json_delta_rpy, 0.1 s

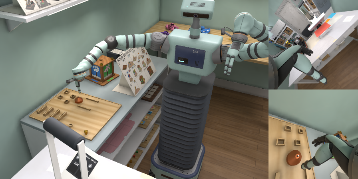R 408 -649 105, -1 1 -100, -72 -70 0, 70, tips 12 -2 105, 20 81 106, 5 81 106. L 470 260 512, 0 0 -100, -100 0 0, 81, tips 13 10 103, 18 -89 104, 3 -90 105. Base. Camera 1517 313 1036, -75 -37 -55, -44 90 0

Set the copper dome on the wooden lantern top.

{"right": {"position": {"x": 2.7, "y": -0.8, "z": -9.2}, "rotation": {"roll": 0.0, "pitch": 0.0, "yaw": 0.9}}}
